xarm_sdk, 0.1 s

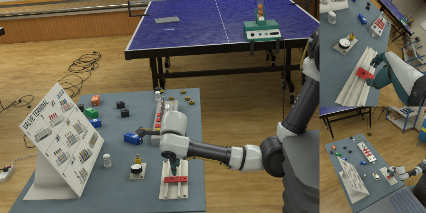R 461 -317 58, 1 0 -100, -1 -100 0, 43, tips 15 18 124, 24 76 125, 6 76 125, -10 40 66, -21 39 60. Base. Camera 365 1018 795, 9 -93 -36, -99 -6 -9
arm.set_servo_cartesian([460.8, -316.5, 58.4, 179.9, -0.6, -0.7])
arm.set_gripper_position(379)
arm.move_thumb(14.8, 18.2, 124.3)
arm.move_index(23.9, 76.1, 125.0)
arm.move_middle(6.3, 75.9, 125.4)
arm.move_ring(-9.5, 40.0, 65.9)
arm.move_little(-21.0, 38.8, 59.8)
base.move(0.0, 0.0, 0.0)

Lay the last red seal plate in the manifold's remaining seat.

arm.set_servo_cartesian([467.2, -315.5, 47.6, 180.0, -0.6, -1.2])
arm.set_gripper_position(309)
arm.move_thumb(14.8, 22.2, 123.3)
arm.move_index(23.9, 75.1, 125.0)
arm.move_middle(6.3, 73.9, 124.4)
arm.move_ring(-10.5, 40.0, 65.9)
arm.move_little(-21.0, 38.8, 58.8)
base.move(0.0, -0.1, 0.0)
